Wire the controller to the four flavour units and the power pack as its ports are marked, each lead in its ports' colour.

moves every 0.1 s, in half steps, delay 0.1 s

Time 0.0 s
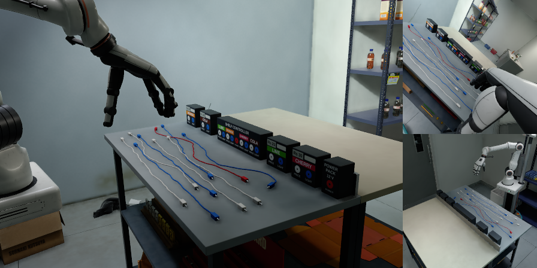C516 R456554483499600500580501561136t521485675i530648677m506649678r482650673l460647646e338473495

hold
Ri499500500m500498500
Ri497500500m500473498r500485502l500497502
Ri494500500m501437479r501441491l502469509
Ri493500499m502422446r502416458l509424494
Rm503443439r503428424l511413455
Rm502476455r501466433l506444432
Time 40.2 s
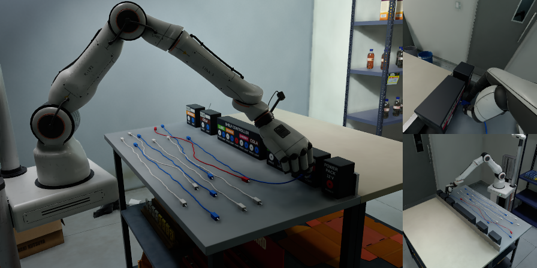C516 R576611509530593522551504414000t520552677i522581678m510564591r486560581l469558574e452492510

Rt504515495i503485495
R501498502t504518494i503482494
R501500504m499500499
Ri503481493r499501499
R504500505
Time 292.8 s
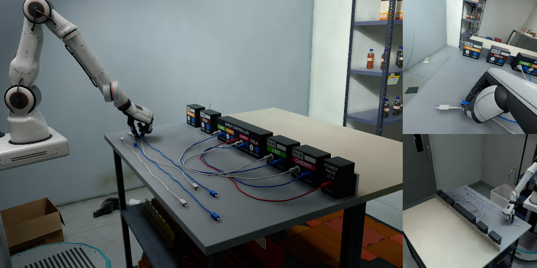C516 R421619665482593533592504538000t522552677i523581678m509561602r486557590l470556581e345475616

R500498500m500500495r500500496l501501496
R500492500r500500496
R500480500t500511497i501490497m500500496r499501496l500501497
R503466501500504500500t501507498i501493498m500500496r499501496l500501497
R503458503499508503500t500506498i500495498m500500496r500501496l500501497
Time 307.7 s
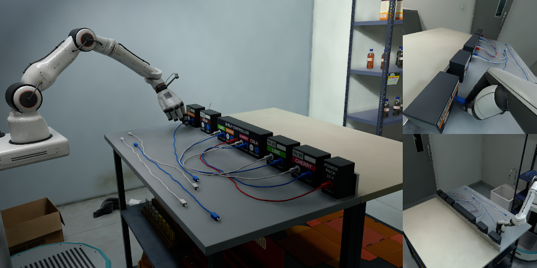C516 R475615701533593518538504407000t521556677i523575679m509562592r486558581l469559574e369505659

R506486504m500502498r500502499l500500498
R509488507
R512492508
R512494510
R513490512
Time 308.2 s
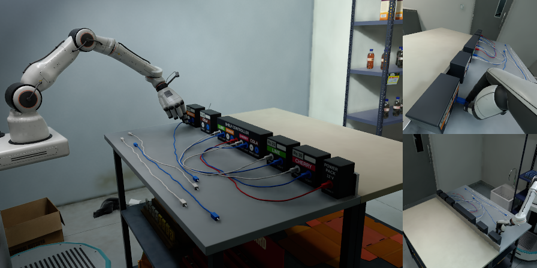C516 R475614701533593517537504407000t520557677i523576679m509564589r486560580l469559572e370506659

R513490512
R514490514
R516490513
R519490510
R517492506
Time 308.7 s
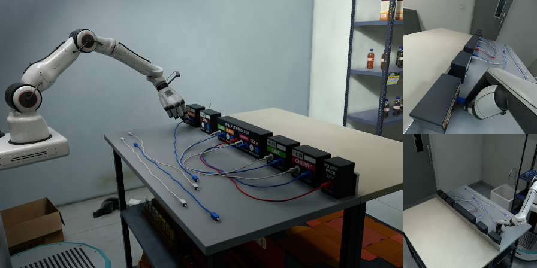C516 R476613702532593517537504407000t519558677i523577679m509564589r486560580l469559572e370507659

R516494509
R515494511
R516492515
R516490515
R517488517
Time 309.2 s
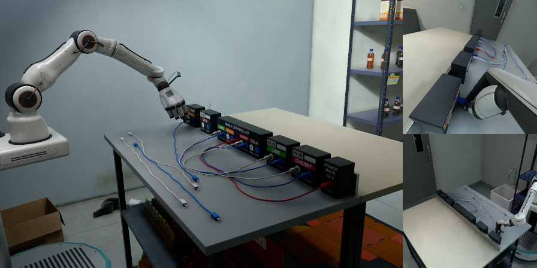C516 R477614702532593517536504407000t518559676i523578680m509564589r486560580l469559572e371508660

hold
R518488513i505474491r499501499
hold
hold
R508492505t504516494i503477491m500500501r500500501l500500501
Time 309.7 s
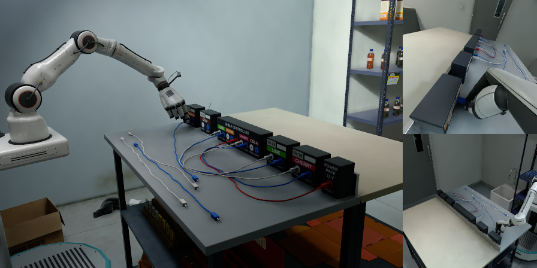C516 R476614702532593516536504407000t519559676i525579680m509564589r485561579l469559572e371508660

R500496500503496497500t503505497i500493497m500498507r501497504l501499502
R500498500t501493500i498504499m500499508r501495508l501497507
Rt501490500i498505498m500497512r500497512l502497511
Rt502489500i498510498m500499510l501498509
R500492500t501492500i498511498m500500503
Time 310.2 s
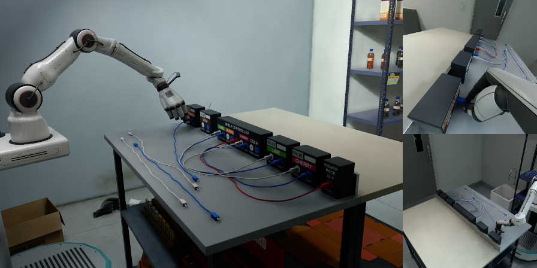C516 R477614702533593518537504407000t521550676i523581678m509561600r486556590l470556581e370506659

R503478503t500498500i498510499m500501503r500500503l500500502
R507466506i499503500
R495458498500492500500i500498501r500500501
R477458483502484499500
R464458471504474500500
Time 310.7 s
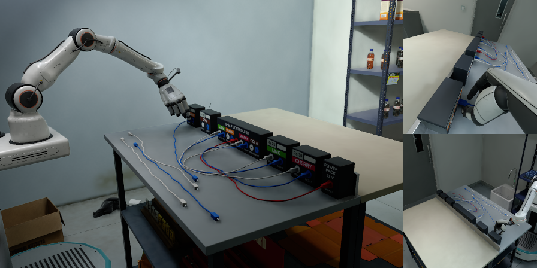C516 R476607703532593519541505409008t521546676i522589678m509562605r486557594l470556584e366500656

R458462467505466502500
R455472466506464504500i500499500
R455480466507464506500
R460484466505464507500
R462486467505464507500
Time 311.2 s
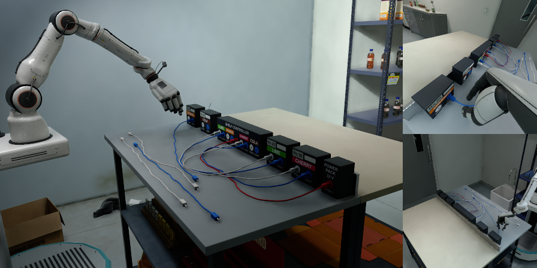C516 R464599695521592533568511427007t521546676i522587678m509562605r486557594l470556584e353483639

R463490469505464507500
R464492471505464507500
R464494471503464507500
R464496473503464507500
R467496476502466506500
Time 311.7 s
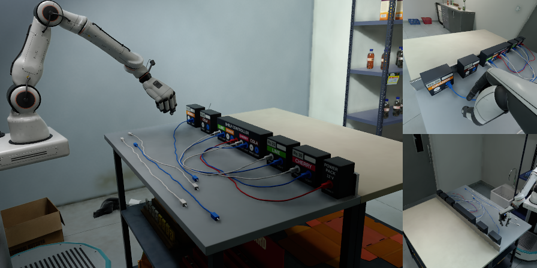C516 R454597689504591540586517452007t521546676i522586678m509562605r486557594l470556584e346478630

R473496478501472502500
R474498482501474502500
R474500482501474502500
R477500483500476500500
R477500483499476498500
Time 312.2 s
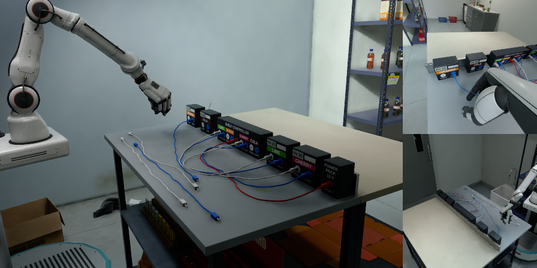C516 R445597683490591540596520480007t521546676i522586678m509562605r486557594l470556584e341475623

R477500485499478498500
R477500485499478498500
R476502488501478497500
R475502486501478497500
R475502486500478496500
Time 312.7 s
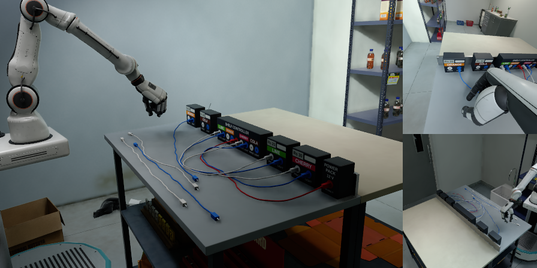C516 R439598680484591538598518498007t521546676i522586678m509562605r486557594l470556584e339474620

R474502486500476496500
R473504485500476496500
R472504483500476496500
R470506483500474496500
R466508483502472495500
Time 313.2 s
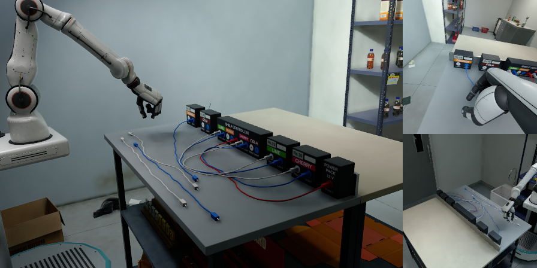C516 R431599675480592534597513522007t521546676i522586678m509562605r486557594l470556584e335473617

R461510481502470495500
R458512479502468493500
R454518481504466492500
R451524482504466494500
R453530488503470497500
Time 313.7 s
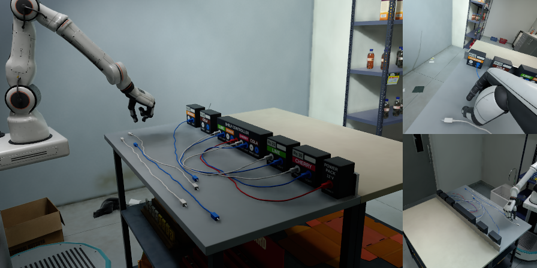C516 R421602671478593530588506547007t521546676i522586678m509562605r486557594l470556584e334472615

R459532494502476499500
R472530500
R482526503499496503500
R490514502
hold
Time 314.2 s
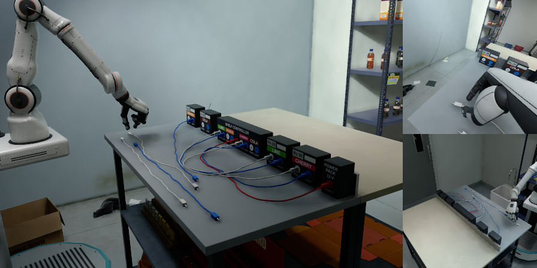C516 R411610670474593527579505561007t521546676i522586678m509562605r486557594l470556584e338473616

hold
hold
R496504508
R493510515500498500500
R490520519
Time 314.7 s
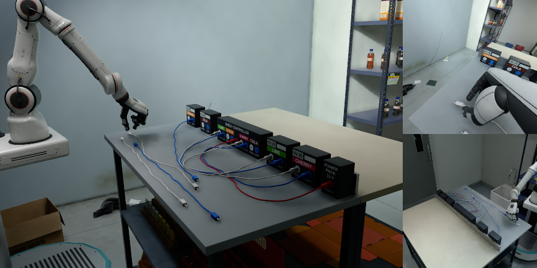C516 R410612671473593527579505562007t521546676i522586678m509562605r486557594l470556584e339474616

R490526519502498499500
R490528514
R495524508
R497518503
R498512501
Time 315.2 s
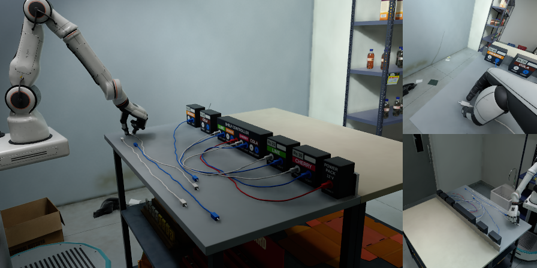C516 R409618675473592527578505563006t521546676i522586678m509562605r486557594l470556584e345476619

R500506500
R497506499
Ri499502501
hold
Rt500502500i500500501
R497504497t500505500i500497500
R497502497i500496500
Rt500504500i500495500
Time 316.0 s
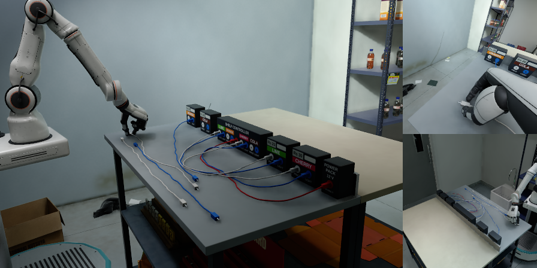C516 R409619675474592528578504562002t521549676i522584678m509562605r486557594l470556584e345476619

Rt500501500i500498500
Rt500504499i500496499m500500499r500500499
Rt501509497i502492497m500500496r500500496l501501497
Rt501512496i502488496m500499495l501501496
Ri502489496m500500495r500500496
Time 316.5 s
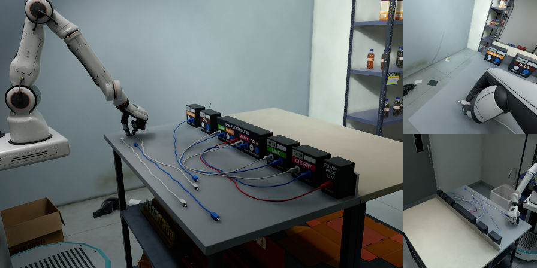C516 R409619675474592527578504562000t522551676i523581678m509562602r486557591l470556582e345476619

R497500499t501512497i502488496m500500495r500500496l501501496
R497490499m500500496r500500496
R498480501498500501500m500500496r500501496l501501497
R503464503498504501500t501508498i501492498m500500496r500501496l500501497
R506456504498510501500t500505499i500496499m500500496r500501496l500501497
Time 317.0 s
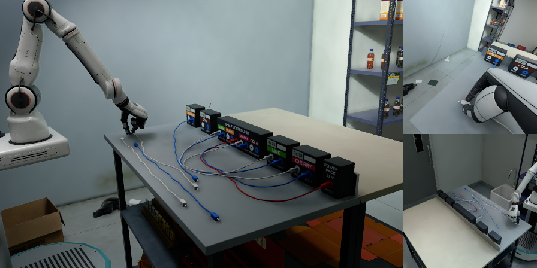C516 R409615675473593527579505561000t522552677i523581678m509562595r486557585l470558577e341474618

R511452507497518503500t500506498i500494498m500500496l500501497
R514458510496522506500t501508497i501493497m500501496r499501497l500501497
R519464512496524508500t501509497i501491497r499502498
R520470514496524508500t502511497m500501498
R520476514496522508500t502512497i502489497r500502499l500500499
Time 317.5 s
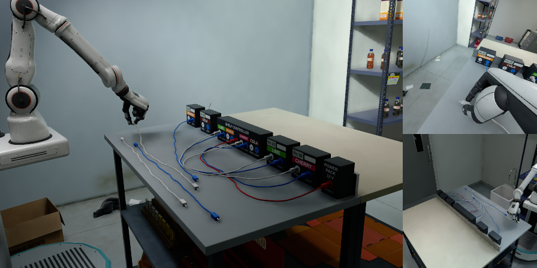C516 R414604678474592529589511544000t521551676i523581678m509563590r486559581l469559573e332472617

R520480514497522510500m500501499r500502498
R522482513497522510500i502488496
R524484512495522510500
R523488515497522510500
R523490515497522510500
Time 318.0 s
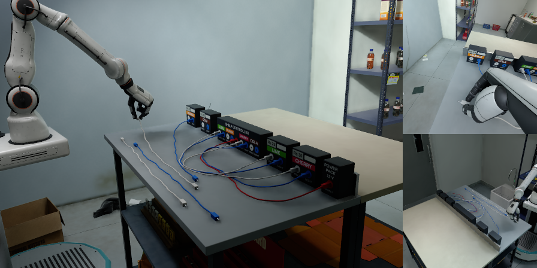C516 R420600682472590532595521524000t522552677i523581678m509564589r486561579l469559572e333472618

R525490514497524510500
R527490515498526511500
R528492517500530511500
R528494517500532511500
R530494519501534508500
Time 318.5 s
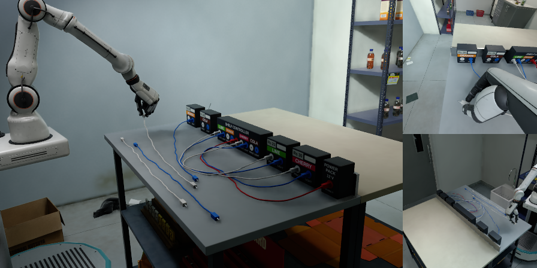C516 R427598686471588537595530502000t522552677i523581678m509564589r486561579l469559572e336473621

R530498519500534506500
R529498519501534504500
R529498519501534502500
R526498518500532500500
R523500517499530496500
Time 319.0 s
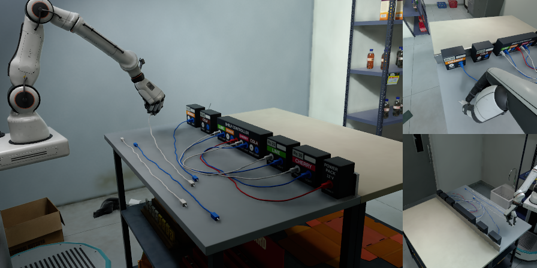C516 R436598693481587546589535470000t522552677i523581678m509564589r486561579l469559572e342475626

R522500518498528494500
R520502518498528494500
R522504518497530493500
R522504519495530491500
R525504521492530490500
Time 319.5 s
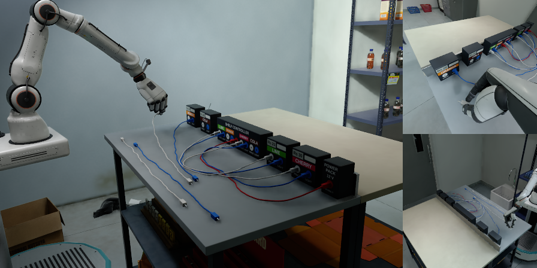C516 R443599697497589546580530448000t522552677i523581678m509564589r486561579l469559572e344477630

R527506522491532488500
R528510524491534486500
R529510526489534487500
R529512526489534489500
R531516527488534490500
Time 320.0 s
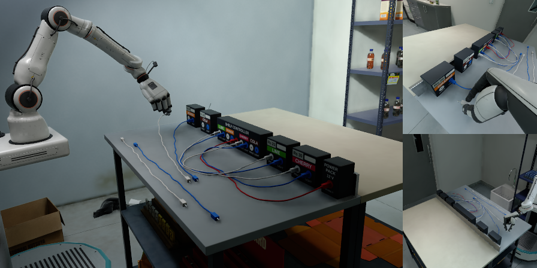C516 R453602704521592534561514422000t522552677i523581678m509564589r486561579l469559572e352485645

R534522528488534492500
R536526527491532493500
R532530522494526496500
R528528517497518497500
R524524512497510499500
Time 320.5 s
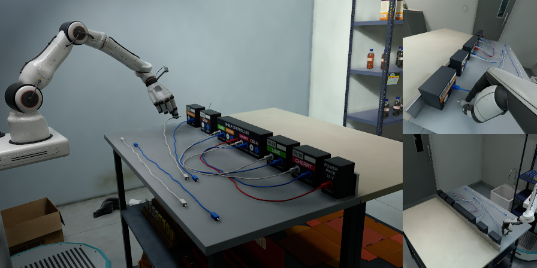C516 R463608709532593519540505408000t522552677i523581678m509564589r486561579l469559572e361498658

R515518507
R507510502502500499500
Rt502510497i501491497
Rt502506498i500495498
Rt502505499i500496499m500499501r500500501l501500501
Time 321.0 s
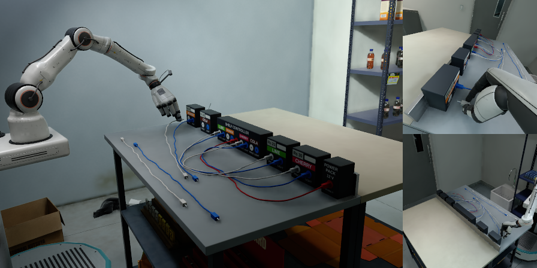C516 R466612711533593518537504407000t522551677i523581678m509564589r486561579l469559572e364504662

R502498499m500499502r500500502l501499502
R509496501500498500500
R517496504t501505498m500500502
R519496506500498500500
R517498506
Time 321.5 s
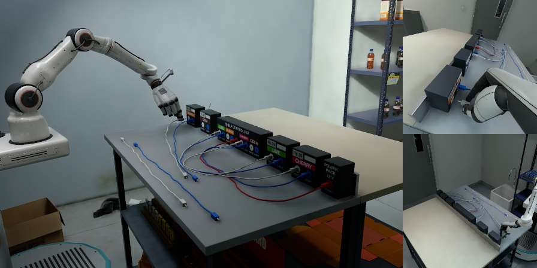C516 R468611712533593518538504408000t522551676i522582678m510563591r486561581l469558574e365505663

R515496505502498499500
R512496504
R507498502
R505500502
R504498500
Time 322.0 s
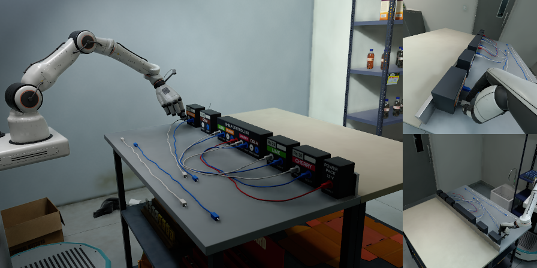C516 R472611714533593519539505408000t522551676i522582678m510563592r486561581l469558574e367508663

hold
R502496499
Rt501506499i501493498
Rt501505499
Rt501506498i501492497m500500499
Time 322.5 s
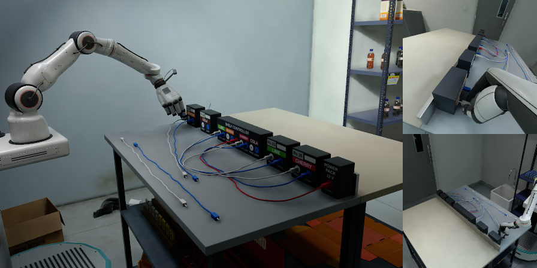C516 R472611714533593519539505408000t521552676i522582678m510563592r486561581l469558574e368508664

Rt502509497i502490496r500500499
R502500499t503515496i503485495l500501499
R503500501t503517494i503484494m500500498r499501498
R503500503t503518494i503483494
R504500505
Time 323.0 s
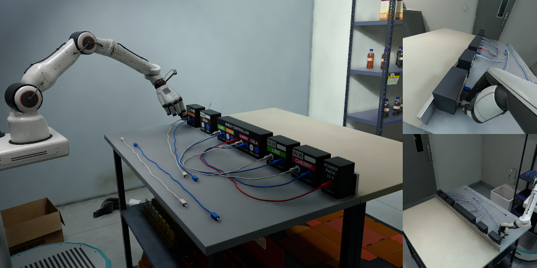C516 R472611714533593519539505408000t521553676i523581678m510564590r485561580l469559573e368509664

R506500504
R507500506r500500499
R509500507
R507502506
R508500505
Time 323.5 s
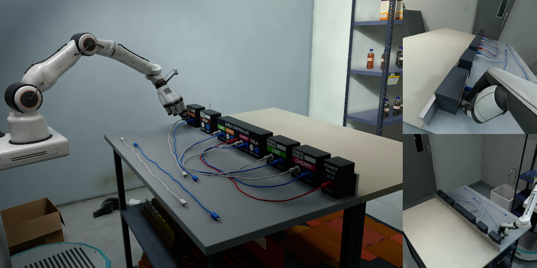C516 R473612715533593518539505408000t521553676i523581678m510564590r485561580l469559573e369511665

R509500507
hold
Rt505516495l501500500
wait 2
R503498501t503508498i501491497
R499498498t499500500i500499500l500500501
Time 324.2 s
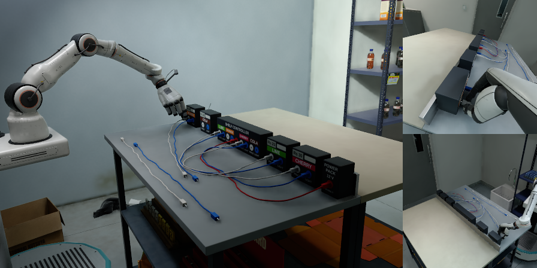C516 R473612715533593518539505408000t521553676i523582678m510564590r485561580l469559572e369511665

R499498498t500499500i500501500l500500501
R497498499t500499500i500502500l500500501
R492500495500500500500t500499500l501500500
R484500491500502500500
R481500490
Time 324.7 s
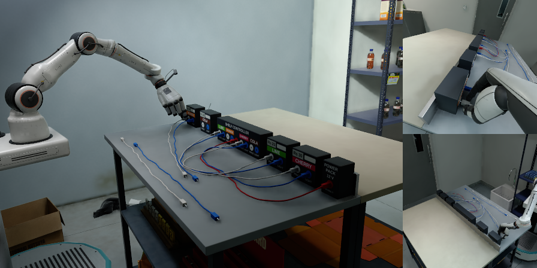C516 R473612715533593519539505408002t520551676i523584678m510564590r485561580l468559573e368509664

R481502490500502500500
R486508492
R492512495t500499500m500500502r500499501l500499501
Rt501498500i500501500m500497505r500498506l501497504
R499502496m499498510r500498505l502496505
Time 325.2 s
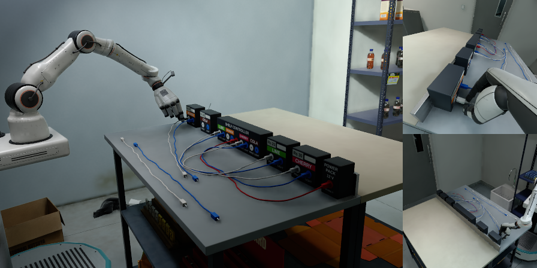C516 R469614713533592518538505408002t520550676i523584678m510563590r486560580l468559573e367507664

Rt501498501i499501500m499499506r500498509l501498507
Rm499500504r500500506
Rt501501500i500497500m500501508r500499508l501500507
R499498498500502500500t500506500i500495500
Ri500494500m500501506l501500503
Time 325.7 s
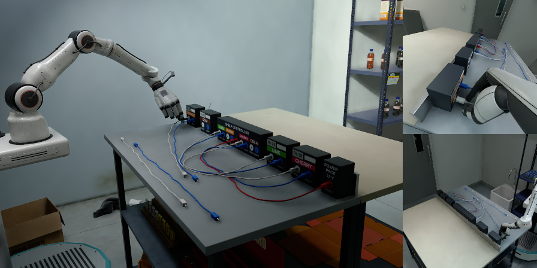C516 R469614713533593518537505407001t521550677i522583678m509562604r486558593l470555584e367508664

Ri501494500
Rt500505500i501494500
Rt500505500i501494500
Rt500502500i500499500
Rt501508497i502490497m500500499r500500499l500500499
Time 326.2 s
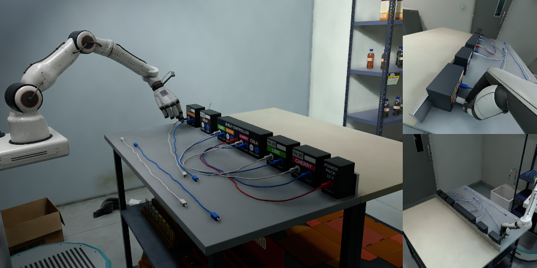C516 R469614713533593518537504407000t521555677i523579679m509562606r486557594l470556585e367508664

Rt502516495i503482494m500499495r500500496l501500496
Rt502521492i504476491
Rt502521493m500500495r500500496l501501496
Rm500500495r500500496l501501496
R502496499r500500496
R503494501m500500496r500501496l500501497
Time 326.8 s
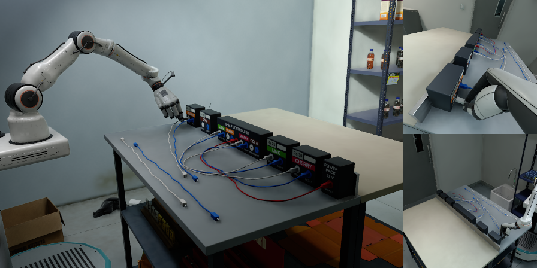C516 R469614713533593518537504407000t521556677i523577679m509562598r486557588l470556579e367508664

R505492502m500500496r500501496l500501497
R508492504
R510492505m500500496r500501496l500501497
R512492508
R514490510m500501497r499501497l500501498
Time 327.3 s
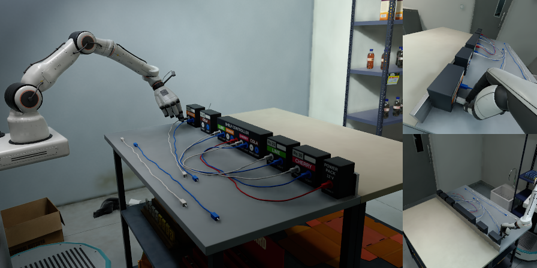C516 R469613713533593517537504407000t520557677i523577679m509562592r486558582l469558574e367509664

R515490511
R515490511m500502498r499502498l500501499
R516492513
R514492510
R514490508
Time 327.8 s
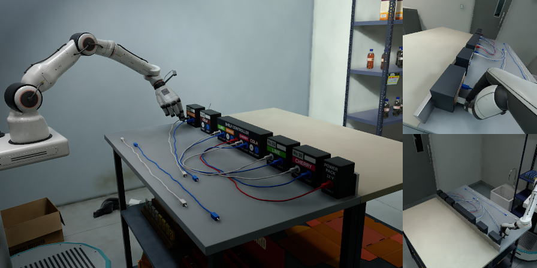C516 R471613714532593517536504407000t519558676i523579679m509564590r485560580l469560573e368511665

R517490506
R518492508
R518494513
R518494515
R518492515
